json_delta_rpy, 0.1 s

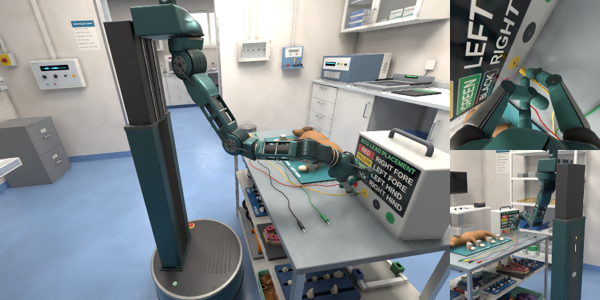R 665 -201 63, 53 4 -85, -85 -3 -53, 17, tips 0 29 106, 9 5 155, -9 5 155. Base. Camera 266 -830 518, -8 91 -42, 100 6 -5

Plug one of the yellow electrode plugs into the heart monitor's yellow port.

{"arm": {"position": {"x": 2.2, "y": -0.4, "z": 0.3}, "rotation": {"roll": -0.3, "pitch": 1.1, "yaw": 0.5}, "grip": 0.09}}
